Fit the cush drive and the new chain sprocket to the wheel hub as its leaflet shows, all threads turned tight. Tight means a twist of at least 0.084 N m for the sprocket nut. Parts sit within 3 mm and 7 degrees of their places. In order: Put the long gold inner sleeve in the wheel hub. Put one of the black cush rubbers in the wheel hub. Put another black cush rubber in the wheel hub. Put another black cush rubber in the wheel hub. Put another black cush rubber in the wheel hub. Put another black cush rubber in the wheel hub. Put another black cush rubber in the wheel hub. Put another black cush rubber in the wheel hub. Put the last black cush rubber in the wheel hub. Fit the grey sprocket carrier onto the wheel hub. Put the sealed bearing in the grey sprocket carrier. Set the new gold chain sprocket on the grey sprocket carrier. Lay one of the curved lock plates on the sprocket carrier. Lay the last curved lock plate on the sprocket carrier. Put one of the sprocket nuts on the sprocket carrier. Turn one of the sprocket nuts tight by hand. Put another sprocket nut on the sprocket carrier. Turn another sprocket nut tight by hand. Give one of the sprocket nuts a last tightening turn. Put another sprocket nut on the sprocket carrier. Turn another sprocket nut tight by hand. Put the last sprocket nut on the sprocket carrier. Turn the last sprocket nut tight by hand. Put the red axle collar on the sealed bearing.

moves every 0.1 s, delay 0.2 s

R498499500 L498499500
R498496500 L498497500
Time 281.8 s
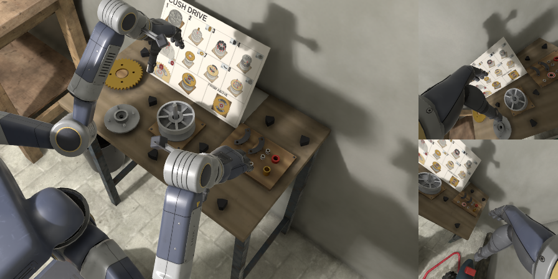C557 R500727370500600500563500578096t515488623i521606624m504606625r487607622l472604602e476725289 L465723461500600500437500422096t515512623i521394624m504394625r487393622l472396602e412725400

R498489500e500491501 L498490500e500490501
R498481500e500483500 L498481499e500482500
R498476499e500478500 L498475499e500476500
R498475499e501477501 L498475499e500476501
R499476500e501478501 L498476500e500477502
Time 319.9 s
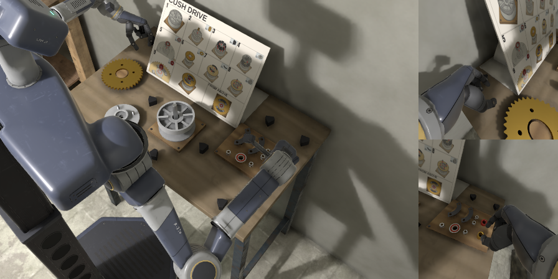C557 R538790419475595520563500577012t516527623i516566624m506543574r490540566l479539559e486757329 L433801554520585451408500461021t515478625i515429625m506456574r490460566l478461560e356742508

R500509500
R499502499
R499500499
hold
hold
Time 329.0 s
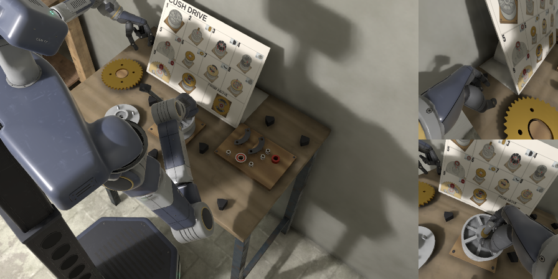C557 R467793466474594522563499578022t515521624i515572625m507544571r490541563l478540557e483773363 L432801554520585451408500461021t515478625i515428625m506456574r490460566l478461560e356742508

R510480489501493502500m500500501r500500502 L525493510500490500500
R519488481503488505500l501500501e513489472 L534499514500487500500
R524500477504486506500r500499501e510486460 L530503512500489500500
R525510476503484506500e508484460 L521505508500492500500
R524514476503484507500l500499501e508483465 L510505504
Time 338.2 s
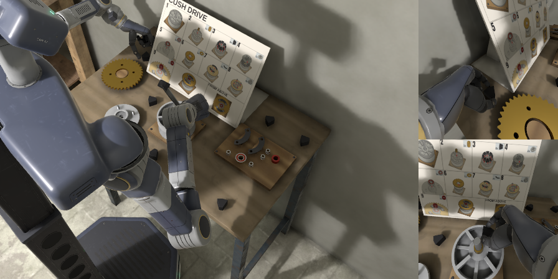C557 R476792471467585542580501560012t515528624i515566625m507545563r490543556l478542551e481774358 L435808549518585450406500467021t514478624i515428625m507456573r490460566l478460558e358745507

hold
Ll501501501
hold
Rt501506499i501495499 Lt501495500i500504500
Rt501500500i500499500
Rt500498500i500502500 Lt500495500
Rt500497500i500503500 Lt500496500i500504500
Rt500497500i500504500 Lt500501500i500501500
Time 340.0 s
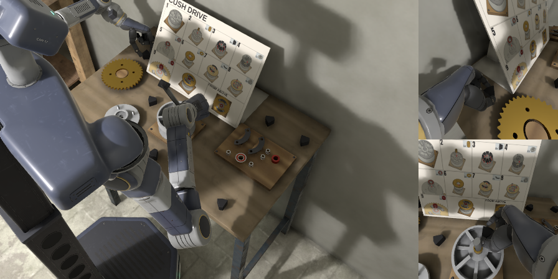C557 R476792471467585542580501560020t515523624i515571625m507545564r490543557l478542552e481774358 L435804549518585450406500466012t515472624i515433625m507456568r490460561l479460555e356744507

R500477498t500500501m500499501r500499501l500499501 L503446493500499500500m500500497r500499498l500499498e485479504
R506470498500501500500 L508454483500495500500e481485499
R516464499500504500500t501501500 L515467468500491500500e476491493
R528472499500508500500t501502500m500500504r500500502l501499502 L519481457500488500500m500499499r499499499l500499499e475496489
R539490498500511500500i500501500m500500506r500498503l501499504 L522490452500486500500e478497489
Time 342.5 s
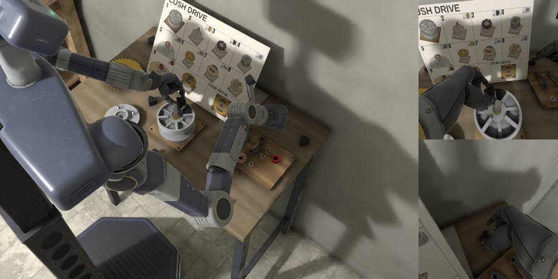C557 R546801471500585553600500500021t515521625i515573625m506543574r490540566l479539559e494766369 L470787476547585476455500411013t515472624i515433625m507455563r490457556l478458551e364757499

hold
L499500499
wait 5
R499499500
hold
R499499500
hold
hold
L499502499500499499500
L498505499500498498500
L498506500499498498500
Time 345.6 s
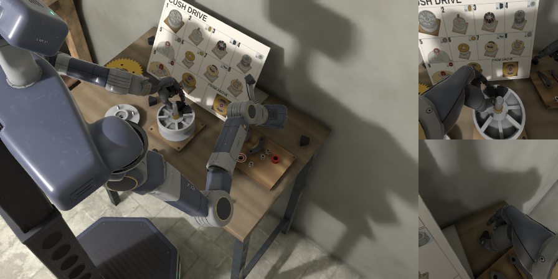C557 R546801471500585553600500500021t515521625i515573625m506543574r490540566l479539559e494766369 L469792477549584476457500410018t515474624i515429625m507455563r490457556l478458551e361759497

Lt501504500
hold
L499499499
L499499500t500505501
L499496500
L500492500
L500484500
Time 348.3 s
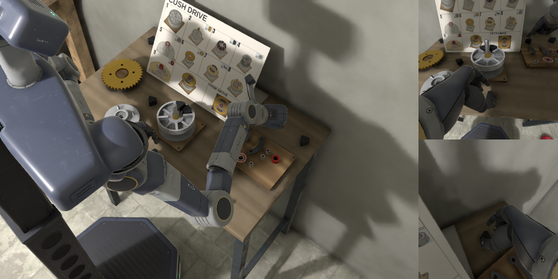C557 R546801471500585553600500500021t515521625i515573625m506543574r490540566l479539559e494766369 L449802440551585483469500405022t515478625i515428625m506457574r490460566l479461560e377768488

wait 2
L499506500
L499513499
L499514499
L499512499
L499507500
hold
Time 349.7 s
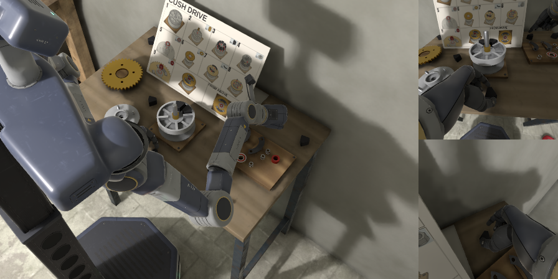C557 R546801471500585553600500500021t515521625i515573625m506543574r490540566l479539559e494766369 L449808440551585483469500405017t515475625i515430626m506457574r490460566l479461560e377767489

Lt500495499i500506499r500500499l500500499
Lt501491497i501510497m500500497r500500497l500500497
Lt501488497i502512497l501500497
L499498500t501489497m500500497r500500497
L499488500t500488497i501511497m500500497r500500497l501499497
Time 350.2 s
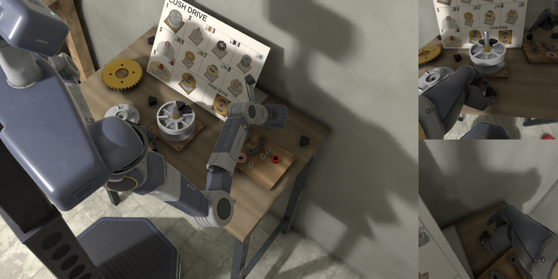C557 R546801471500585553600500500021t515521625i515573625m506543574r490540566l479539559e494766369 L449808440551585483469500405013t515472624i515433625m506457572r490460564l479461558e377767489

L500476501500501500500t501488497m500500497
L502466506500505500500m500500497r500500497l500500498
L505461514501510500500m500500497r500500497l500500498
L507464520500514500500
L508470523500516500500m500500497r500499498l500499498
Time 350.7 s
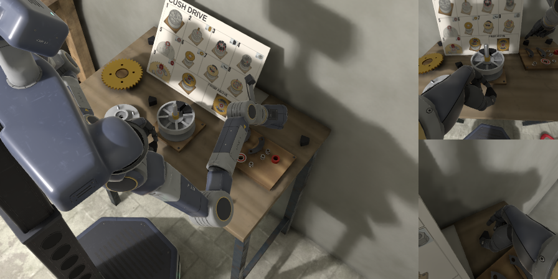C557 R546801471500585553600500500021t515521625i515573625m506543574r490540566l479539559e494766369 L450796442549585481464500407012t515472624i515434625m506457567r491460560l479460554e377766491

L508473523500517499500e482454537
L508473522500517499500e480449534
L509473522500517500500m500499499r499499499l500499499
L509477522500517500500
L508494520500516500500
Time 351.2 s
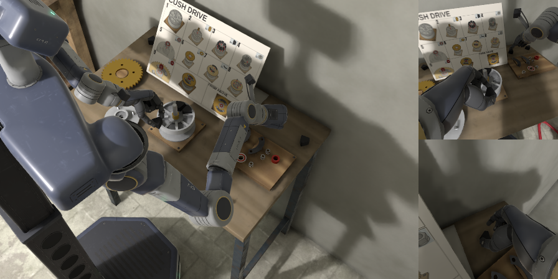C557 R546801472500585553600500500021t515521625i515573625m506543574r490540566l479539559e494766369 L454780454541585467437500422012t515472624i515434625m506457564r491459558l479459552e369745509

L507512517499513500500m500499499r500499499
L503524510499507499500
L500527504
L499520499500500500500e498512496
L499510499
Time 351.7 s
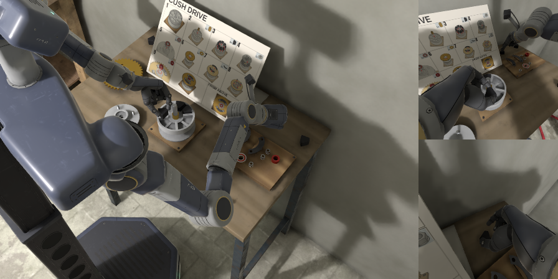C557 R546801472500585553600500500021t515521625i515573625m506543574r490540566l479539559e494766369 L458783462533585458422500438013t515472624i515434625m506455563r490458556l478459551e359727515

hold
L500501499
hold
hold
hold
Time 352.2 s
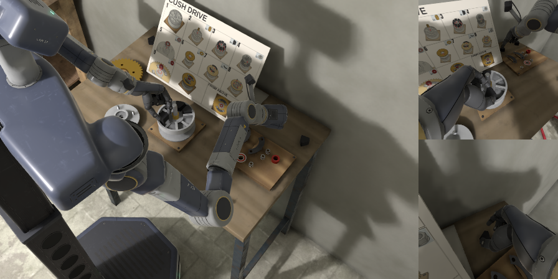C557 R546801471500585553600500500021t515521625i515573625m506543574r490540566l479539559e494766369 L458787462533585459422500438013t515472624i515434625m506455563r490458556l478459551e358731513

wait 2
R499507499501499500500 L499503499500502500500
R499514500 L499505499499503500500
R500515500 L499506500
R500511500 L499505500
R499506499 L498504499
L498504499
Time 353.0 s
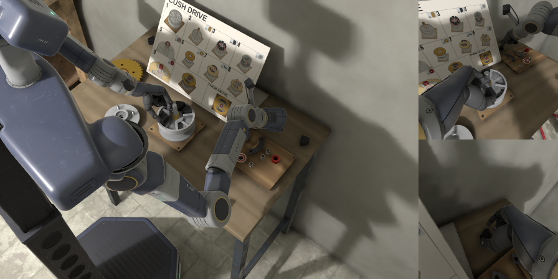C557 R546806472500585553600500501021t515521625i515573625m506543574r490540566l479539559e493767369 L458789462532585457420499440013t515472624i515434625m506455563r490458556l478459551e358731513

R499500499 L499504500
L499504500t500488497i502511497r500499499
L499503500
hold
hold
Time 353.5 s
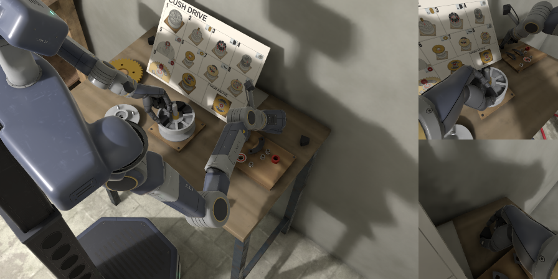C557 R546808472500585553600500501021t515521625i515573625m506543574r490540566l479539559e492767369 L457792462532584457420500440013t515472624i515434625m506455563r490457556l478459551e357733513

Rt500505500i500496500 Lt500491498i501508498
Rt500506500i500495500 Lt500497499i500503499
Ri500495500 Lt500501500i500499500
Rt500505500i500495500 Lt500502500i500498500
Rt500500499i500494500 Lt500503500i500497500
Rt500504499i500496499 Lt500504500i500496500
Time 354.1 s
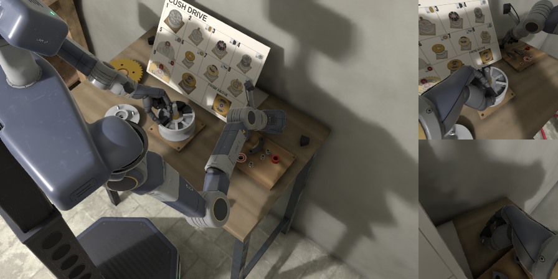C557 R546808472500585553600500501015t515526625i515569626m506543574r490540566l479539559e492767369 L457792462532584457420500440015t515473624i515433625m506455563r490457556l478459551e357733512

Rt500509498i501492498m500500498r500501498l500500498
Rt501514497i501490497m500500497r500500497 Lt500503500i500499500m500501504r500502502l500501502
R499498498m500500497l501500497
R495491493500498500500i502488497m500500497r500500497 L499499498r500501502
R490484487500495500500t501512497m500500497r500500497l501501498 L498498498r500500501l500500501
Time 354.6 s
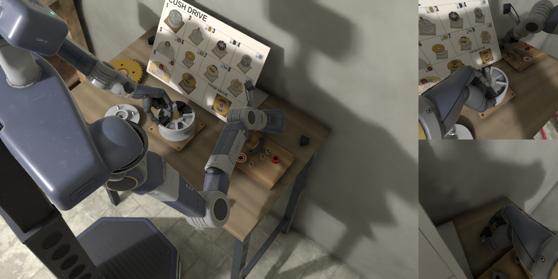C557 R546808472500585553600500501012t515528624i515567625m506544572r490540564l479539558e492767369 L457792462532584457420500440021t515477624i515429625m506455563r490457556l478459551e357733512

R482481476500491500500m500500497r500500497l500500498e492505472 L498494498m500500501r500500502l501500502
R475482466500487500500e485506463 L498489498i500499500m500500504r500502503l500500502
R470483463500485501500m500500497r500500497l500500498e479506461 L499482499m500500505r500502503
R468482465500484501500e479504463 L499476501500501501500m500500505r500502503l500500502
R465482469500483500500e482500465 L496472510500504501500m500500502r500500502
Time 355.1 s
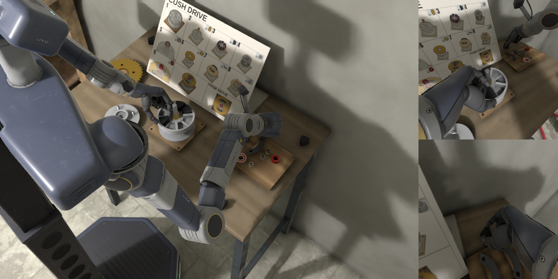C557 R538800462493585553599500513012t515528624i515566625m506544568r491540561l479540555e487770358 L457790462532584457420500440021t515478624i515429625m506456568r490459560l478460554e357731513

R462482473500482500500m500500497r499501498l500501498e487495467 L492474519500508500500m500500502r500500502l500500502
R459481479500482500500e493491470 L489494529500512499500m500500502r500500502l500500502
R457481485499482501500e499489475 L487516535500514499500r500500502
R455481492499481501500m500501499r500501499l500501499e505488482 L486527538500514499500r500499502l501501502
R454481498500481501500e509489488 L486529538500514500500r500499502l501501502
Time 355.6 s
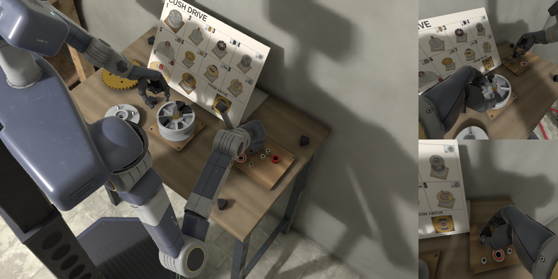C557 R518790447478584549590499543012t515528624i515566625m506544564r490540557l479541552e477770339 L454779469526585454414499449022t515478624i515428625m506456573r490461564l478460557e355707517

R454482504500483501500e512492497 L486529537500514500500l500501501
R454483509499484500500t502512497r500502499 L486527535500514500500l500500501
R453483513500484500500 L488524527500512500500
R454483515500484500500 L491520518500508500500e509512503
R454483515500484500500 L495514508500504500500e499514502
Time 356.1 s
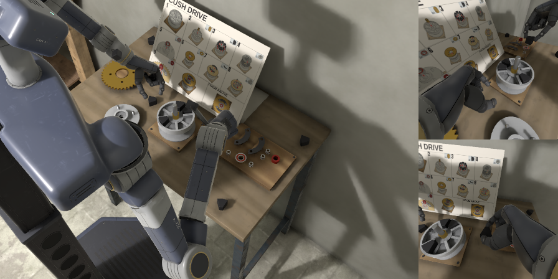C557 R493781447464585538572500569012t515528624i515566625m506545563r490542556l478542551e481765335 L447795490514585449404500474022t515478624i515428625m506456574r490460566l478461559e365693517

R455487515500485501500 L498507502
R460503513500487501500 L500502499
R467520511500489500500e498504510
R481529506501494500500e492504499
R493529501501498500500
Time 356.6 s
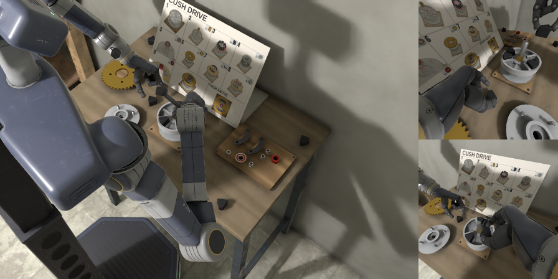C557 R469775455454585526550500587012t516528624i515566625m506545563r490543556l478542551e490766347 L444801495510585448402500481022t515478624i515428625m506456574r490460566l479461560e367698518

R499520499
R500509499 L500499499
R500504499
R500501499
hold
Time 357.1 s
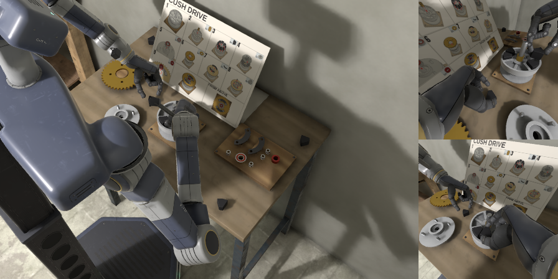C557 R464787457453585524545500590012t516528624i515566625m506545563r490543556l478542551e486767346 L444801495510585448402500481022t515478624i515428625m506456574r490460566l479461560e367698518

hold
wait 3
R499502499500499499500 L500506498
R499505499500498499500 L501513498
R500506499 L501514498
R500506498500499500500 L500512499
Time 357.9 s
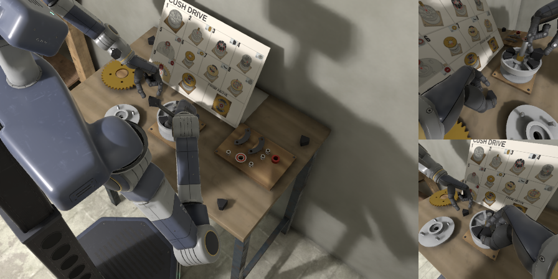C557 R464788457453585524544499590012t516528624i515566625m506545563r490543556l478542551e486767345 L444802495510585448402500481022t515478624i515428625m506456574r490460566l479461560e367699519

R500505497 L499507499
R501504498 L499502499501500499500
R500504498
R499504498
R500502499 L500499499
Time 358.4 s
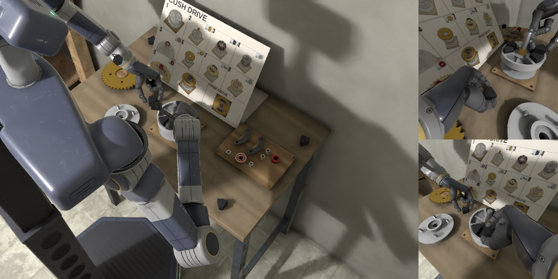C557 R464791456453585523543499590012t516528624i515566625m506545563r490543556l478542551e486767344 L445808495510585448402500481022t515478624i515428625m506456574r490460566l479461560e367705519

hold
hold
R499500499
hold
hold
Rt500509498i501491498 Lt500496500i500503500
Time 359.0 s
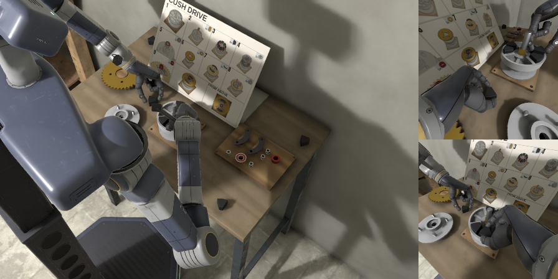C557 R464792456453585523543499590012t516528624i515566625m506545563r490543556l478542551e486767344 L445808495511585448402501481022t515478624i515428625m506456574r490460566l479461560e367705519

Rt500503499i500497499 Lt500495500i500504500
Rt500499500i500501500 Lt500495500i500504500
Rt500498500i500502500 Lt500495500i500504500
Rt500497500i500503500 Lt500496500i500504500
Rt500496500i500504500 Lt500499500i500501500
Rt500496500m500499505r500498504l500498504 Lt501495499i501505499m500500499r500500499l500500499
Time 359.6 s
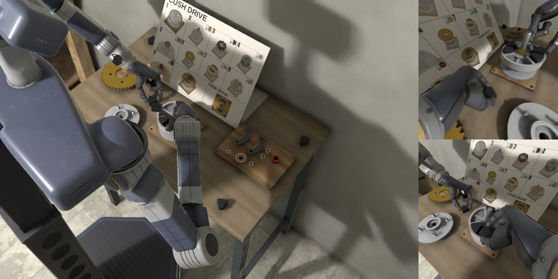C557 R464792456453585523543499590016t515526624i515569626m506545563r490543556l478542551e486767344 L445808495511585448402501481015t515473625i515431625m506456574r490460566l479461560e367705519

Rt500497500m500498507r500499504l500499503 Lt501491498i501509498m500500497r500500497l500500497
Ri500502500m500499509r500498507l501498506 Lt501489497i501511497l501500497
Ri500502500m500500506 Lm500500497r500500497
Ri500503500m500501504r500500504l500500503 Lt501488497i502511497m500500497r500500497l501499498
Rr500500502l500500502 Lm500500497l500500498e494506500
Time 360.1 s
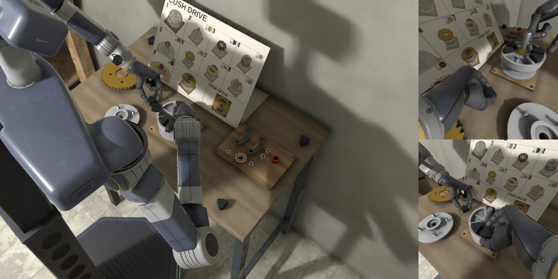C557 R464792456453585523543499590020t515522624i515571625m506543571r490541562l479540556e486767344 L445808495511585448402501481012t515472624i515433625m507456571r490460564l479461557e367705519

Rm500500502r500500502l500500502 Lm500500497r500500497l500500498e489510499
Lm500500497r500500497l500500498e489511498
Ri499504500r500500501 Le486512497
Rr500500501e501500502 Lm500500497r500499497l500499498e487513497
Le489513497
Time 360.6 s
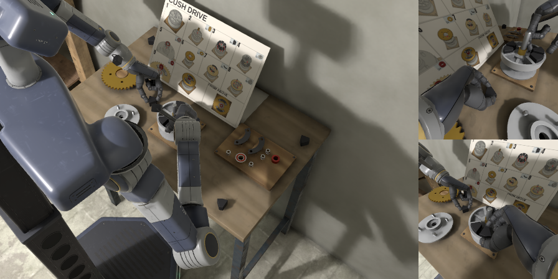C557 R464792456453585523543499590021t515522624i515571625m506543574r490541565l479539559e486767344 L445808495511585448402501481012t515472624i516433625m507456566r491460559l479460554e363708518

Le488515496
L500499499m500499498r499499499l500499498e487515495
Ri500504501 Le488514495
L500491498500501500500e492505497
R499499498 L501480497r500498499e496490500
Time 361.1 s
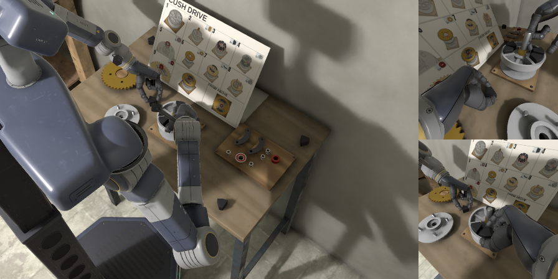C557 R464792456453585523543499590021t515522624i515571625m507543574r490541566l479539559e486766344 L445808495511585448402501481012t515471624i516433625m507456563r490459557l478459552e355715516

R499495498 L505471490500503500500e502477503
R500490498i500504500 L511464481500507500500e512471506
R500483498 L514462474500510500500
R500476499i500502500 L516463471500510500500
R508468499500503500500i500500501 L516463470500510500500
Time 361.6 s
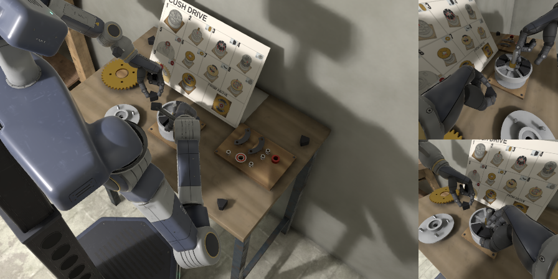C557 R464789455453585523543499590022t515522624i515575626m507543574r490541566l479539559e486766344 L448794489506585448401500488012t515471624i516433625m507455562r490457556l478458551e355708517

R518464498500507500500i500499500 L516464470499510500500
R531475497500512500500i500497500 L515478471499510500500
R541494496500516500500 L514497472500510500500
R547507496500518500500i500498500 L510514481500507500500
R548511497500518500500e491502492 L504523492
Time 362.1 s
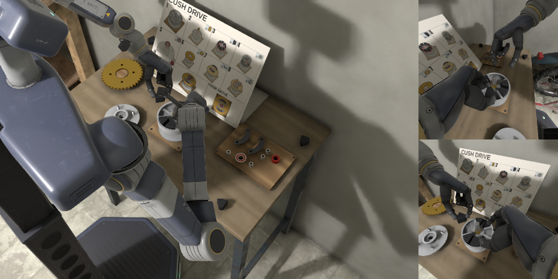C557 R475775455456585529555499584022t515521624i515574626m507543574r490541566l479539559e490765347 L456778473496585447400500508012t515471624i516433625m507455562r490457556l478458551e368693518

R547512497500518500500e492501495 L500520499
R546512497500518500500 L498512500
R546511496500518500500
R547511496500518499500
R547512497500518499500 L500499499
